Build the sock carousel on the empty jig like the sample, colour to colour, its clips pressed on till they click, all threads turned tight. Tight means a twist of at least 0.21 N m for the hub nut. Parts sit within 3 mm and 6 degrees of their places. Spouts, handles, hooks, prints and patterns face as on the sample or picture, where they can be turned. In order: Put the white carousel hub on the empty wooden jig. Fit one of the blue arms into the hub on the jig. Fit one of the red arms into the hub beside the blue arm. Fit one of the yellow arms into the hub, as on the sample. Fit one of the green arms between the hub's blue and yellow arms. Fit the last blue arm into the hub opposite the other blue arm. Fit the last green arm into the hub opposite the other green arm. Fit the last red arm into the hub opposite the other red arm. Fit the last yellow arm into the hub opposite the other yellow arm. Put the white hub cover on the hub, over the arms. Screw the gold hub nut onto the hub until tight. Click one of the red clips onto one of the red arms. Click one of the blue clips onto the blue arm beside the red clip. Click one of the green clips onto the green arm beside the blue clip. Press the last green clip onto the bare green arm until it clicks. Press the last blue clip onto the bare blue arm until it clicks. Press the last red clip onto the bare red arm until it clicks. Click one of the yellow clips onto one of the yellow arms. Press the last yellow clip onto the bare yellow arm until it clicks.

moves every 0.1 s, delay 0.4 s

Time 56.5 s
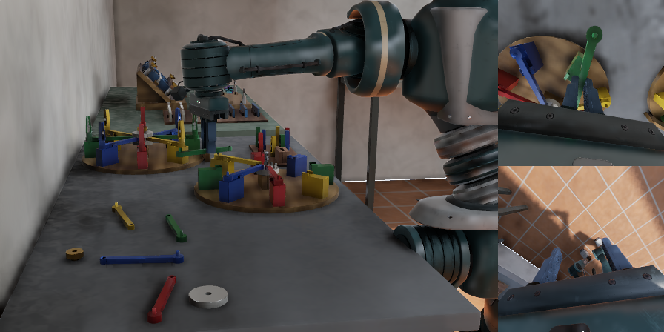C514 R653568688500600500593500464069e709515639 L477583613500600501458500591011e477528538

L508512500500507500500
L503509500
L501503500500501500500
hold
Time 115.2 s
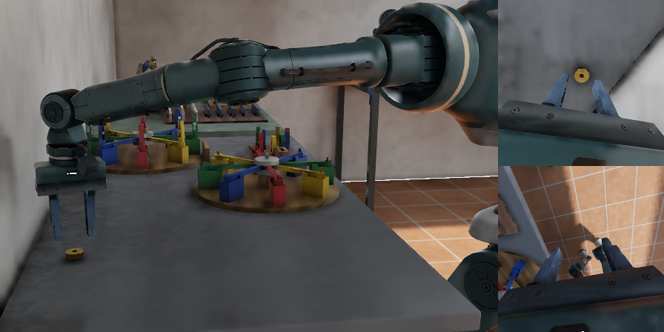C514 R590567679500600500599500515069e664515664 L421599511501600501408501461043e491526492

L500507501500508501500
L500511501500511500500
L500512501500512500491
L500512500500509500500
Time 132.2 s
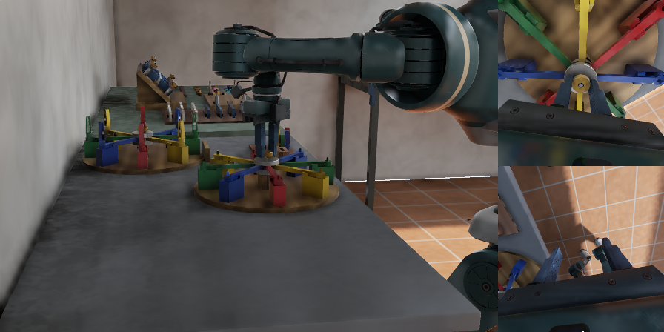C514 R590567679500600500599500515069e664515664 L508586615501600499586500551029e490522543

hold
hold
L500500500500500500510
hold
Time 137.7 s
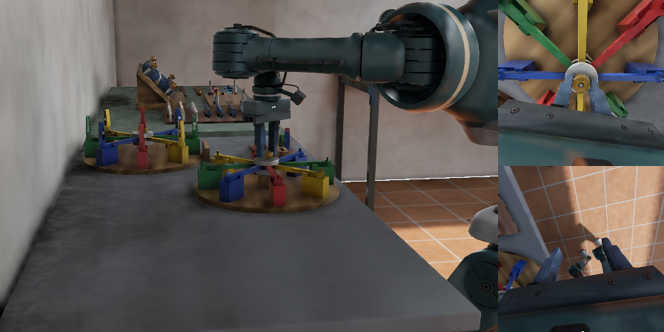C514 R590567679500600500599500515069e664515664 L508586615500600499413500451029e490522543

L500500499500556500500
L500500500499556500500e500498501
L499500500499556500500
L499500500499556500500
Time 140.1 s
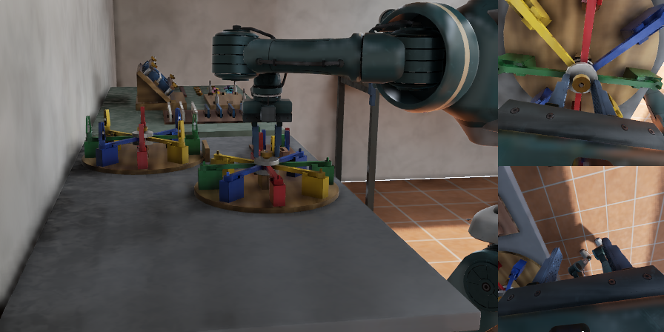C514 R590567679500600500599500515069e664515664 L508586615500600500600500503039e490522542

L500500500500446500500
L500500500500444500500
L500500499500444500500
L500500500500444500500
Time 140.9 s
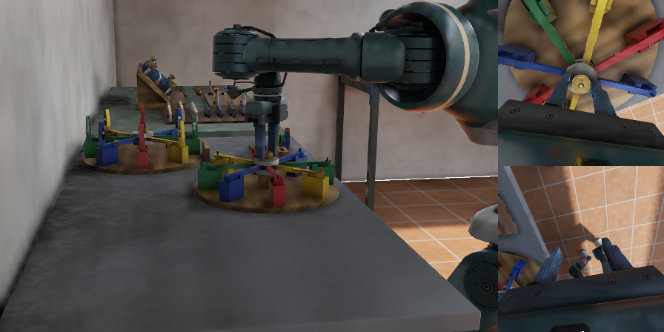C514 R590567679500600500599500515069e664515664 L508586615500600499542501591039e490522543

L500500500500444500500
Re499500500 L500500500500444500500e500497500
L500500500500444500500
L500499500500444501500
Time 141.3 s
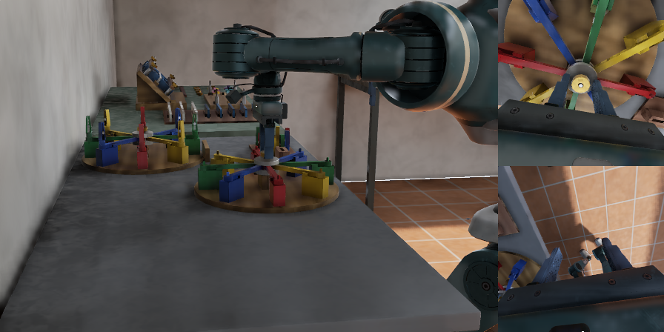C514 R590567679500600500599500515069e664515664 L508586615500600499464501593039e490522543

L500499500500444501500
L500500500500443500500
L500501500500444500500
L500500500500444500500e500498501
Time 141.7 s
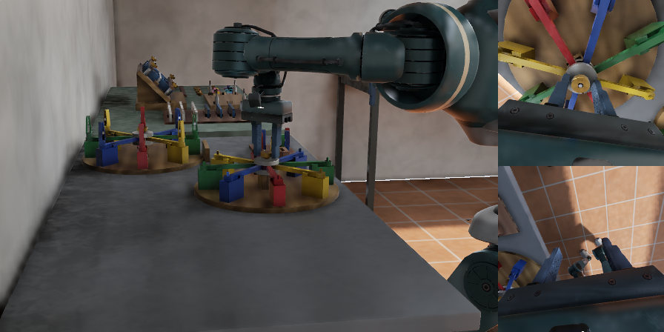C514 R590567679500600500599500515069e664515664 L508586615500600499408501538039e490521543

L501500500500444500500
L500500500500444500500
L500501499500444500500
Re499500500 L500500500500443501500e500497500
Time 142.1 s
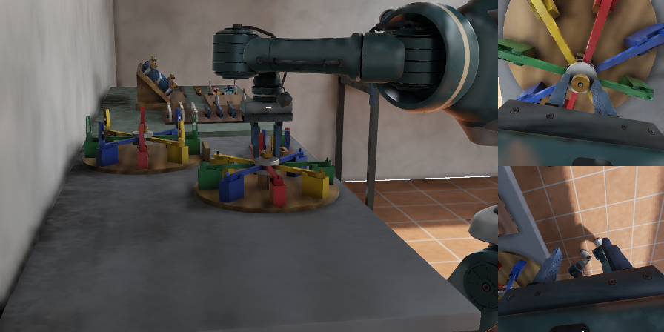C514 R590567679500600500599500515069e664515664 L508586615501600499408500460039e490522543

L500500500500444501500
L500499500500445500496
L500500500500445500500
L500500500500448500500
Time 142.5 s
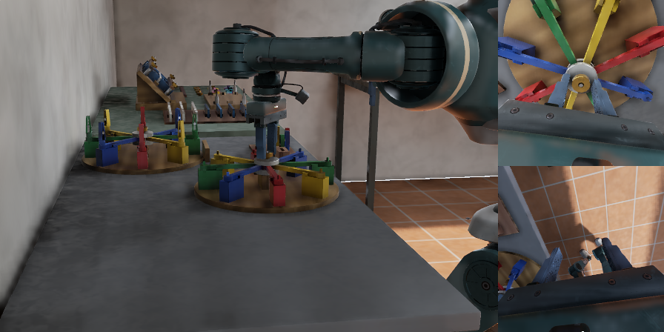C514 R590567679500600500599500515069e664515664 L508586615500600500466500406039e490521543

L500500500500466500500
hold
L500500500
L500500500500500500485
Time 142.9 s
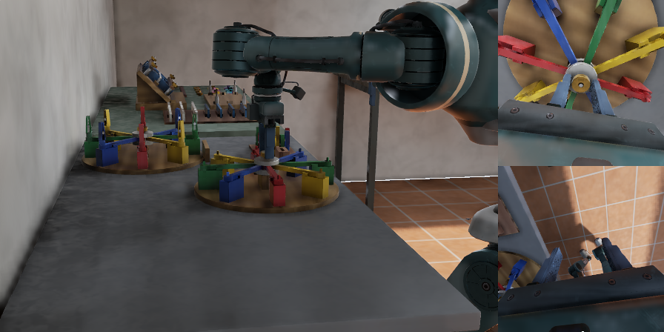C514 R590567679500600500599500515069e664515664 L508586615500600499542499409035e490521543

hold
hold
hold
hold
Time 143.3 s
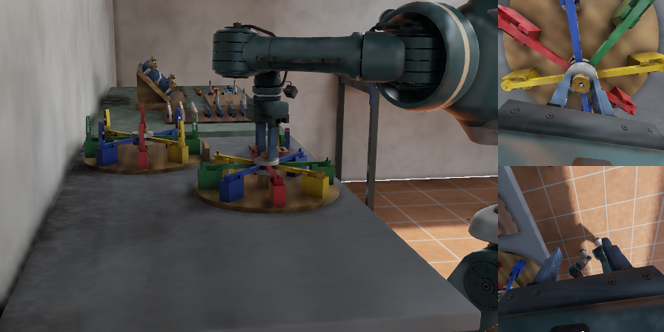C514 R590567679500600500599500515069e664515664 L508586615500600499553499415034e490521543

hold
L500500500500522500500
Re499500500 L500500500500545500500e500497501
L500500500500556500500
L500500500500556500500
L500500500500556500500
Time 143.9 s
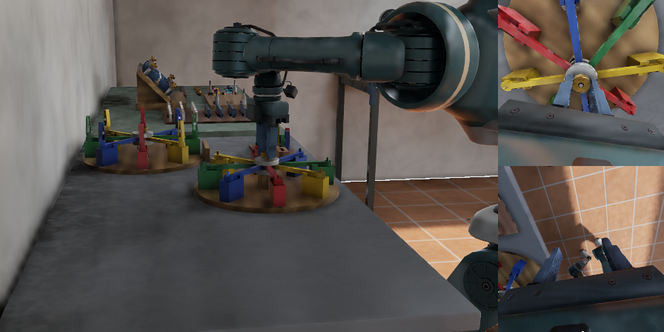C514 R590567679500600500599500515069e664515664 L508586615500600499551499414029e490521543

L500500500499556500500
L500500500499556500500
L500500500500556500500
L500501500500556500500
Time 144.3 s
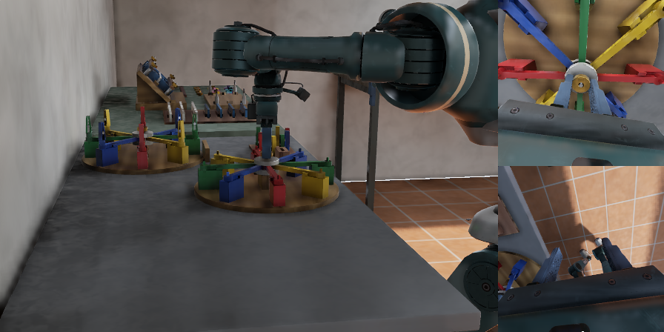C514 R590567679500600500599500515069e664515664 L508586615500600500475500403029e490521543

L500501500500556500500e499499500
Re501503500 L500500500500557500500
L500500500500556500500
L500500500499556500500
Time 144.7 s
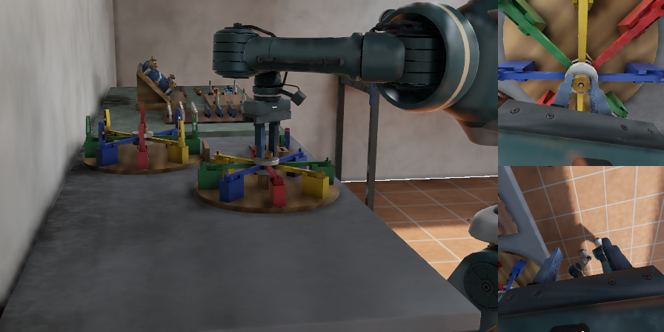C514 R590567679500600500599500515069e664515664 L508586615500600500413500451029e490522543

L499500500500556500500
L499501500500557500500e499498500
L499501500500556500500
L500501500500556501500
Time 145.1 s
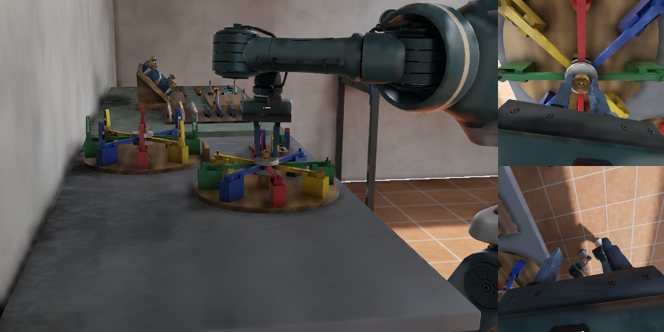C514 R590568679500600500599500515069e664515664 L508586615500600500404500528029e490522543

L500501500500556500500
L499501500500557500500
L499501500500557500500
L499501500500556500500
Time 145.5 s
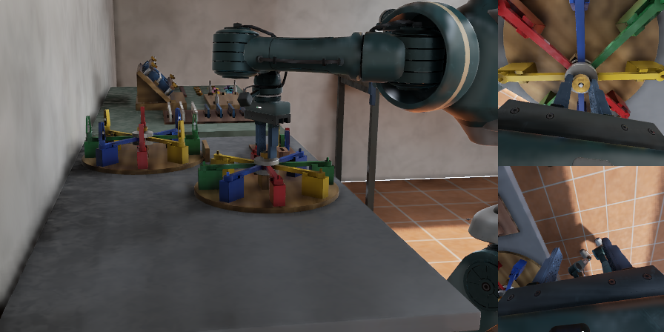C514 R590567679500600500599500515069e664515664 L508586615501600500445501584029e490522543

L500501500500556500500e500498501
L500501500500556500500
L500501500500556500500
L500501500500556500500
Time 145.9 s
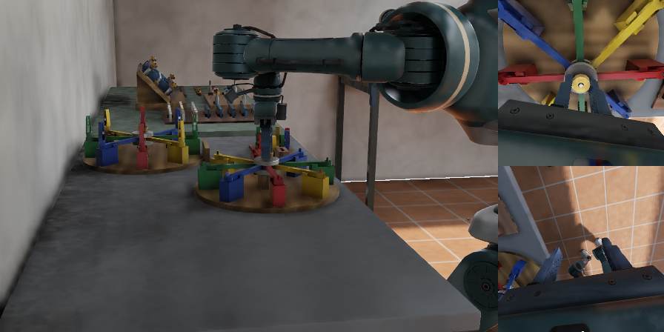C514 R590567679500600500599500515069e664515664 L508586615501600500533500594029e490522543

L500501500500553500500
L500501500500534500500
L500501500500514500500
hold
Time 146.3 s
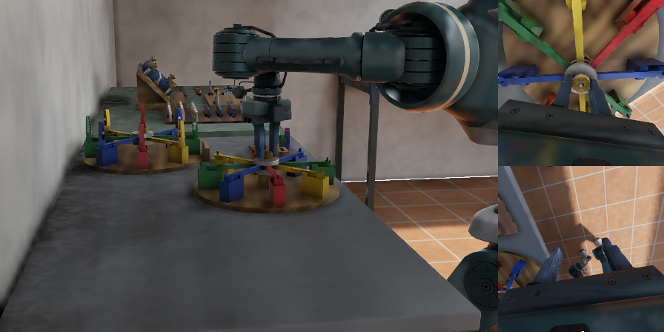C514 R590567679500600500599500515069e664515664 L508586615501600499591500542029e490522543

hold
L500501500500499500510
L500500500
hold
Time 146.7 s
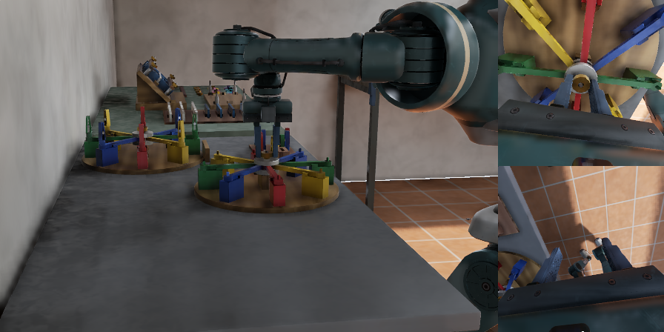C514 R590567679500600500599500515069e664515664 L508586615501600499600500502029e490522543

hold
L500500500500496500500
L500500500500478500500
L500500500500457500500e500498501
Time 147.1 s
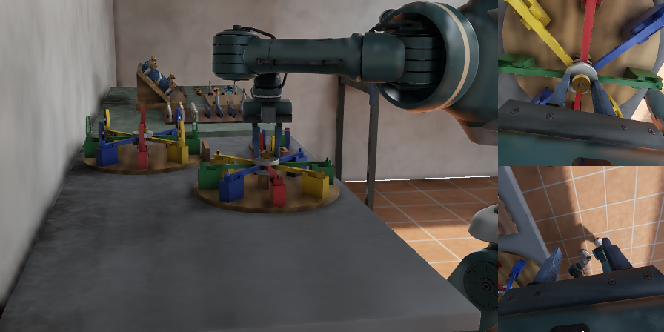C514 R590567679500600500599500515069e664515664 L508587615501600499600500503039e490522543

L500500500500446500500
L500500501500444500500
L500500500500444500500
L500500500500444500500
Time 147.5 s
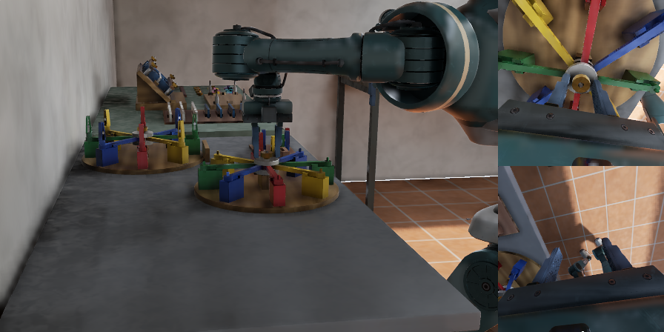C514 R590567679500600500599500515069e664515664 L508587615501600499597500523039e490522543

L500500500500444500500e499497499
L500500500500444501500
L500499500500444501500
L500500500500444500500
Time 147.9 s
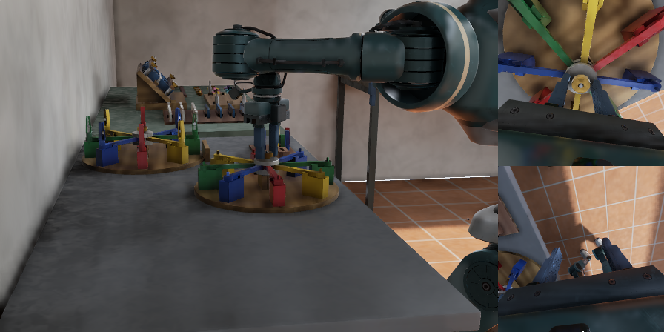C514 R590567679500600500599500515069e664515664 L508586615501600499559500581039e490522543

L500500500500444500500
L500501500500444500500
L500500500500444500500e499498499
L500500500500444500500
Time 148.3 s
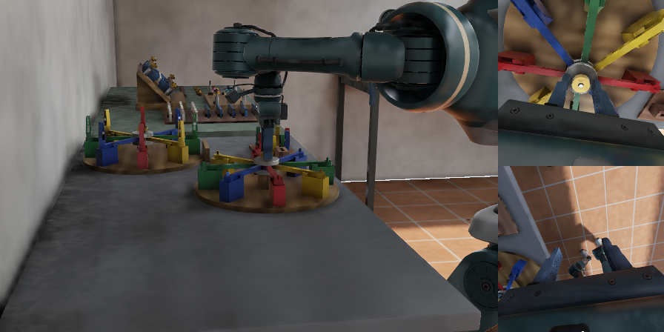C514 R590567679500600500599500515069e664515664 L508586615500600499483501598039e490522543

L500500500500443500500
L500500500500444500500
L500500500500444501500e499498499
L500500500500444501500
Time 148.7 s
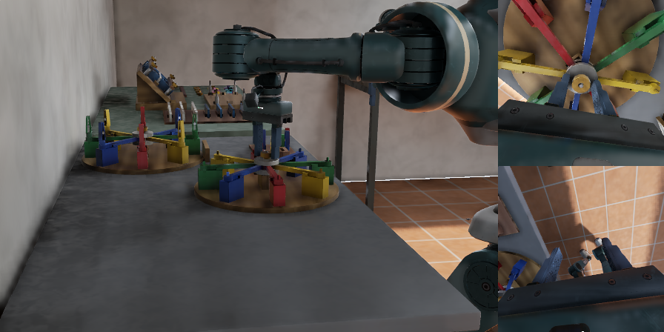C514 R590567679500600500599500515069e664515664 L508587615500600499417501556039e490522543

L500500500500444500500
L500500500500444500500
Re499500500 L500500500500444500500e500497500
L500500500500444500500
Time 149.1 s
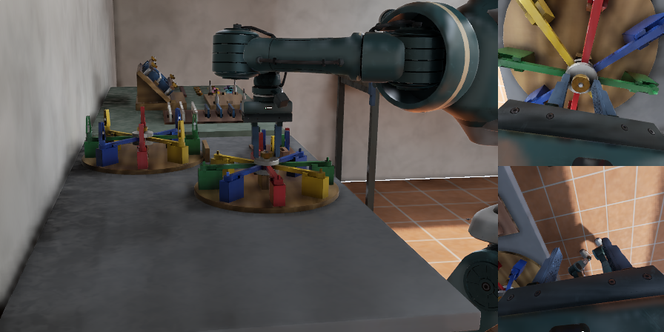C514 R590567679500600500599500515069e664515664 L508586615500600499405500469039e490521543

L500500500500444500500
L500500500500444500496
L500500500500443500500
L500500500500447500500
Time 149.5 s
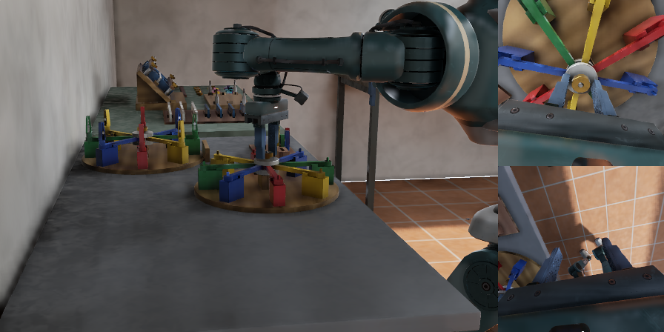C514 R590567679500600500599500515069e664515664 L508587615500600499447500415039e490521543

L500500500500467500500
L500500500500487500500
hold
L500500500500500500485
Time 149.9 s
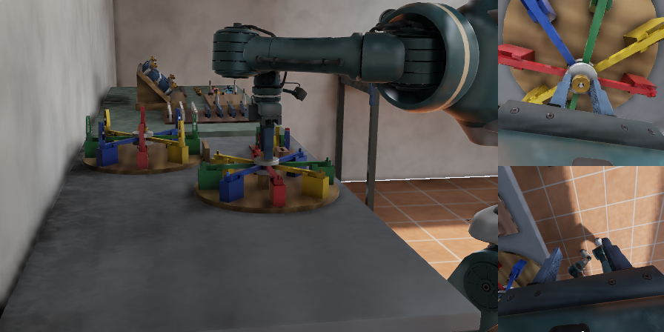C514 R590567679500600500599500515069e664515664 L508586615501600500534499406035e490522543

hold
hold
hold
hold
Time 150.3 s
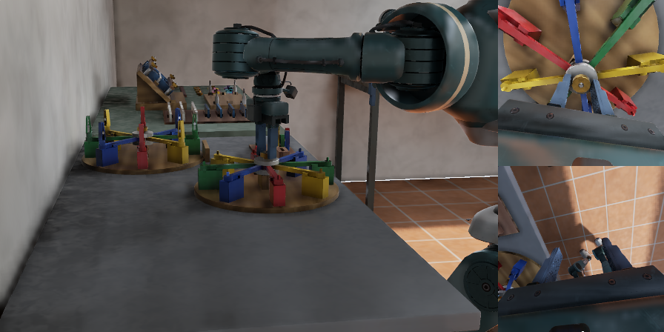C514 R590567679500600500599500515069e664515664 L508586615501600500553499415035e490522543

hold
L500500500500522500500e501497501
L500500500500545500500
L500500500500555500500
L500500500500556500500
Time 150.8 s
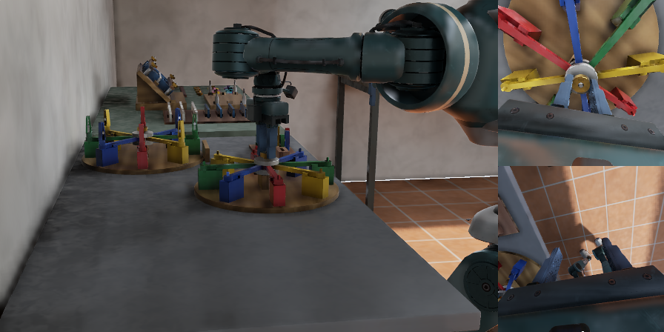C514 R590567679500600500599500515069e664515664 L508586615501600500552499415029e490522543

L500500500500556500500
L500500500500556500500
L500500500500556500500
L500500500500556500500e499498499
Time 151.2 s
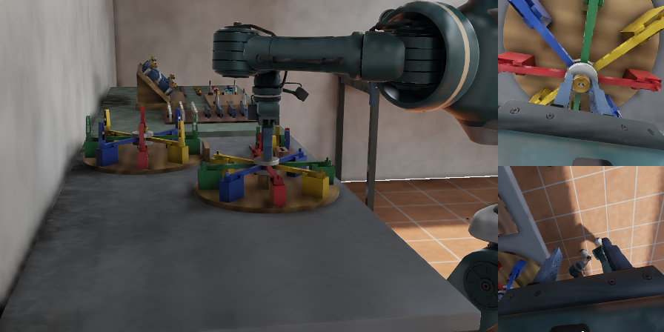C514 R590567679500600500599500515069e664515664 L508586615501600500485500401029e490521543

L500500500500556500500
L500500500500556500500
L500500500500556500500
L500500500500556500500
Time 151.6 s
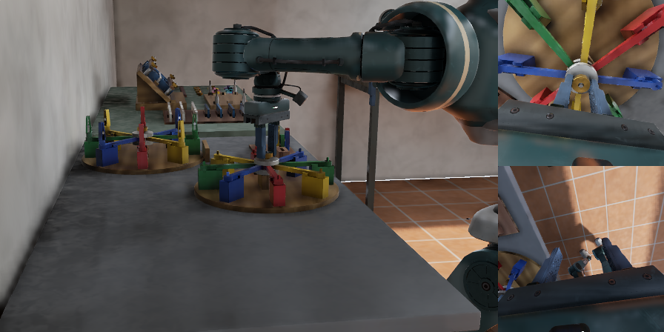C514 R590567679500600500599500515069e664515664 L508586615500600500425500434029e490522543

L500500500500556500500
L500500500500557500500
L500500500500556500500e499498499
L500500500500556500500
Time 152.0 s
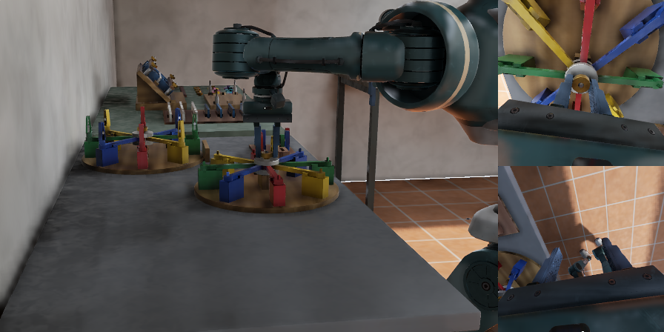C514 R590567679500600500599500515069e664515664 L508587615500600500402500518029e490522543

L500501500500556500500
L500501500500556500500
L500501500500556499500
L500501500500556499500
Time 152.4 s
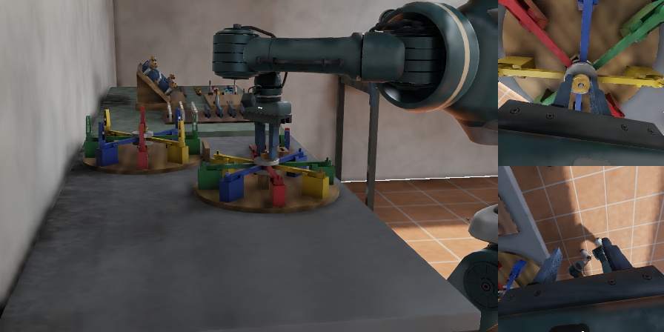C514 R590568679500600500599500515069e664515664 L508587615500600500445500584029e490522543

L500501500500556500500
L500501500500557500500e500498501
L500501500500557500500
L500501500500554500500
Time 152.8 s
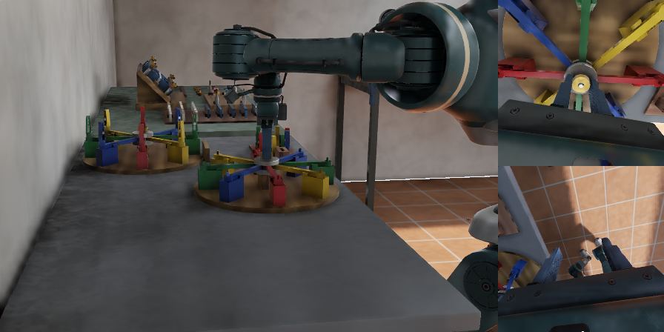C514 R590567679500600500599500515069e664515664 L508587615501600500522500597029e490522543

L500500500500482500500
hold
hold
hold
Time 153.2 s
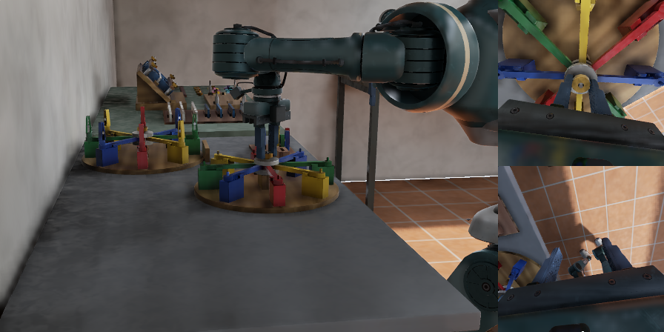C514 R590567679500600500599500515069e664515664 L508587615501600500585500553029e490522543

hold
L500500500500512500500
L500500500500522500500
L500500500500519500500
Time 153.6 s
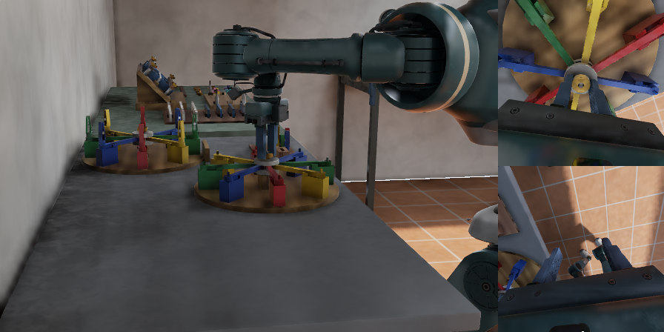C514 R590567679500600500599500515069e664515664 L508587615501600500562500578029e490522543

hold
hold
hold
L500500500500502500512
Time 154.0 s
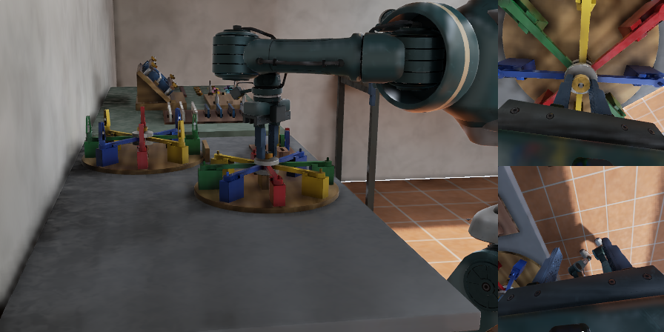C514 R590567679500600500599500515069e664515664 L508587615501600500576500565029e490523543

hold
hold
hold
hold
hold
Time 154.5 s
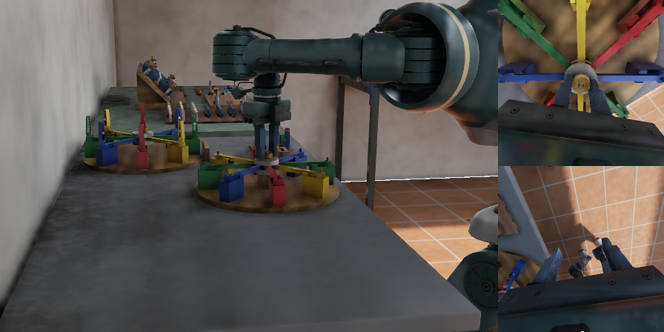C514 R590567679500600500599500515069e664515664 L508587615501600499578500563036e490523543

L500491500
L500482500
L500478500
L500481500
L500489500
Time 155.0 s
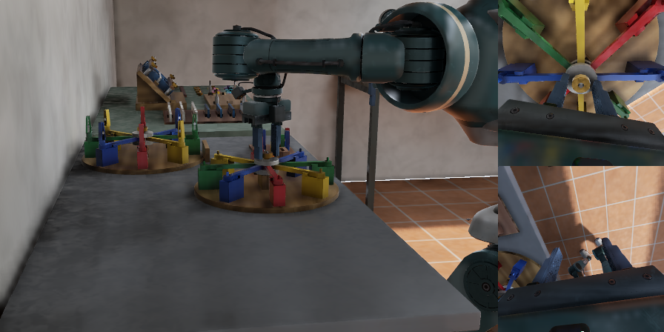C514 R590567679500600500599500515069e664515664 L508587615501600499578500562041e490522543

L500496500
hold
hold
hold
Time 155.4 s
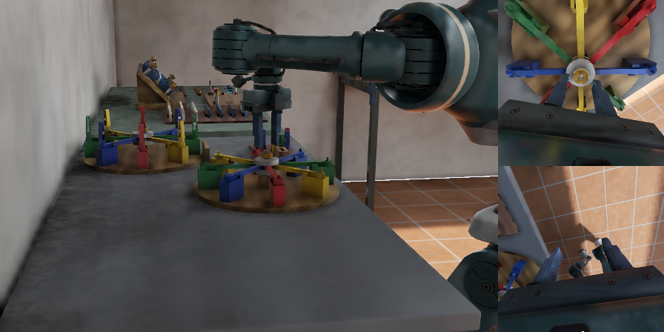C514 R590567679500600500599500515069e664515664 L508578615501600500578500562041e490519542

B501498505
B503495515
B505492527
B508488538
B510485547
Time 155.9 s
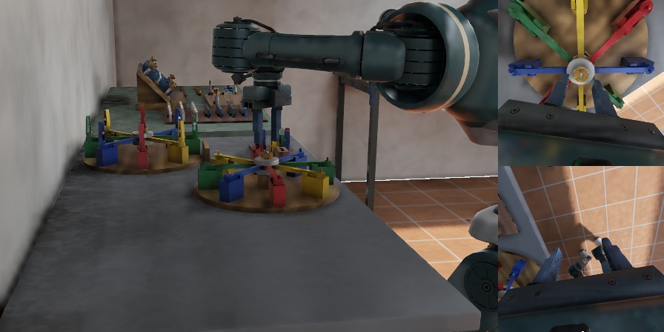C514 R590567679500600500599500516069e663515665 L508578615501600500578500563041e490519542

B512482557
B513480565
B515478571
B516477575
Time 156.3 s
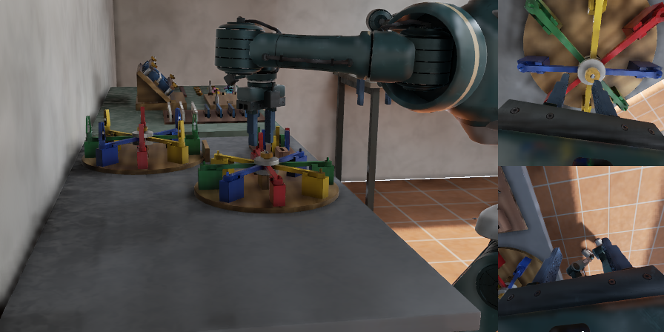C514 R578567681500600500597500525069e653515674 L503578609501600500571500570041e493519534

B517476579
B518475581
B518475583
B518475582
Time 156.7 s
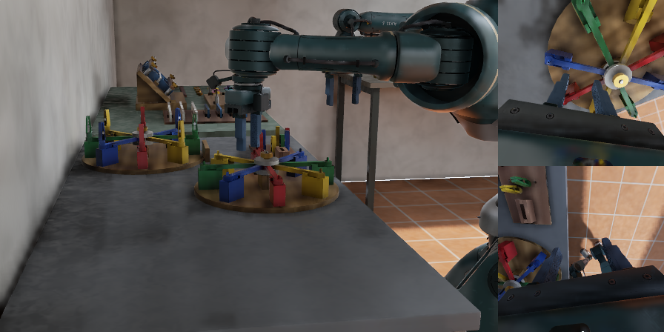C514 R554567681500600500590500544069e628515689 L495578595501600500556500583041e500519520

B517476579
B516477574
B514479570
B513481562
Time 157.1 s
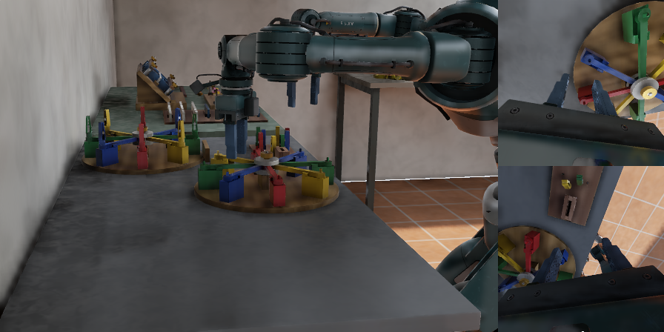C514 R527568674500600500576500564069e597515699 L489578577501600500534500594041e513519505

B511484554
B509486544
B507489534
B505492523
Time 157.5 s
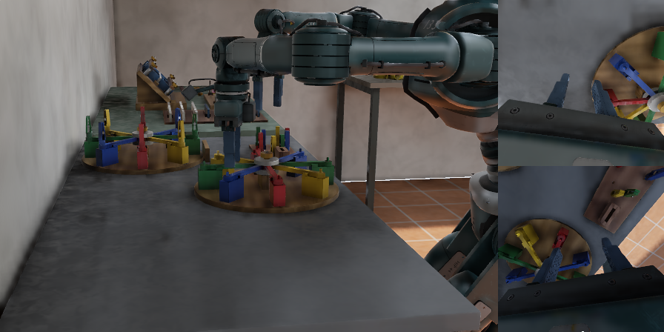C514 R505567663500600500562500579069e569515703 L488578560501600500514500599041e526519495

B502496512
hold
hold
hold
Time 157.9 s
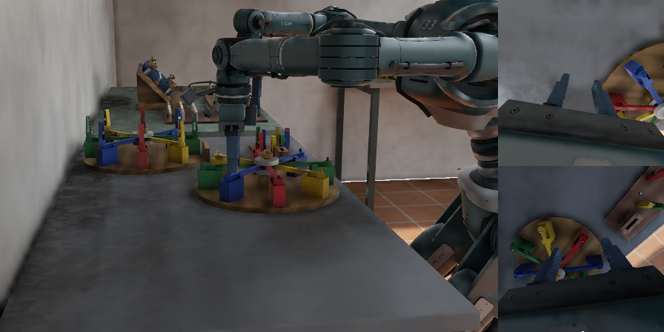C514 R495567656500600500553500585069e554515702 L489578552501600500504500600041e533519491

hold
R502500511500503500460 L499492498500499500500
R505500523500507500460 L499483494500497500500
R508500537500512500460 L496477483500494500500
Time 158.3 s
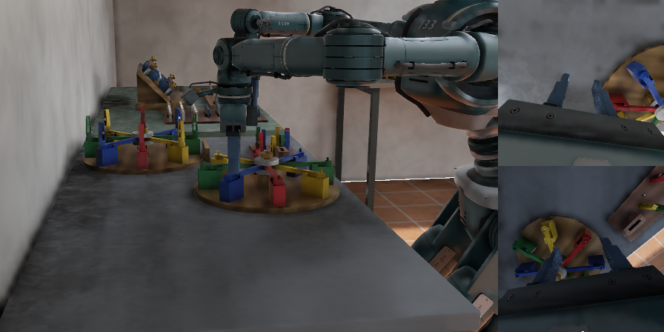C514 R494567656500600500553500585069e553515702 L489578552501600500503500600041e534519491

R509500546500515500466 L493478471500493500500
R510500552500516499500 L490484460500492500500
R511501554500517499500 L490491456499492500500
R511504555500517500500 L489496455499493500500
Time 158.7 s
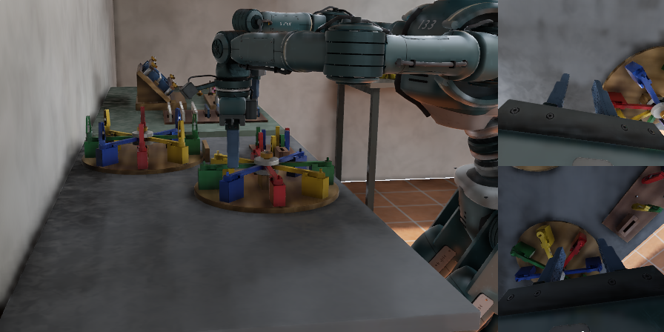C514 R496567664500600500560500580048e558515706 L489572549501600500499500600041e535517489

R511508554500517500500 L490499459500493501500
R510516551500517500500 L492500468500494501500
R508525546500517500500 L495501478
R506535537500517499500e514506505 L497500489499498500500
